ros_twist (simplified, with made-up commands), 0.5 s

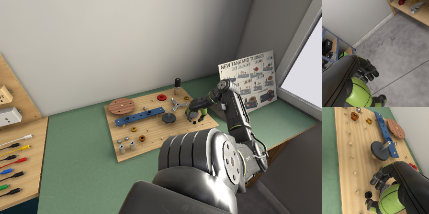R 81 -670 39, 0 -1 -100, 100 9 0, 28, tips 15 25 124, 24 69 125, 6 67 125, -10 40 66, -21 39 60. L 221 532 285, 1 1 -100, -71 -71 -1, 41, tips 15 -19 124, 21 -75 125, 4 -75 125, -13 -75 121, -28 -76 109. Base. Head -70 40. Camera 47 -80 594, 26 -72 -64, -94 -34 0

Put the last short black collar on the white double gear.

right_twist: {linear: {x: 0.000, y: -0.001, z: -0.025}, angular: {x: 0.02, y: 0.00, z: 0.02}}
right_gripper: {position: 0.022}
right_thumb: {thumb_x: 0.000, thumb_y: 0.010, thumb_z: -0.002}
right_index: {index_x: 0.000, index_y: -0.006, index_z: -0.001}
right_middle: {middle_x: 0.001, middle_y: -0.006, middle_z: -0.002}
right_ring: {ring_x: 0.000, ring_y: 0.000, ring_z: 0.000}
right_little: {little_x: 0.000, little_y: 0.000, little_z: -0.002}
left_twist: {linear: {x: 0.000, y: 0.000, z: 0.000}, angular: {x: 0.00, y: 0.00, z: 0.00}}
left_gripper: {position: 0.040}
left_thumb: {thumb_x: 0.000, thumb_y: 0.000, thumb_z: 0.000}
left_index: {index_x: 0.000, index_y: 0.000, index_z: 0.000}
left_middle: {middle_x: 0.000, middle_y: 0.000, middle_z: 0.000}
left_ring: {ring_x: 0.000, ring_y: 0.000, ring_z: 0.000}
left_little: {little_x: 0.000, little_y: 0.000, little_z: 0.000}
cmd_vel: {linear: {x: 0.000, y: 0.000}, angular: {z: 0.000}}
head: {pan: 0.00, tilt: 0.00}
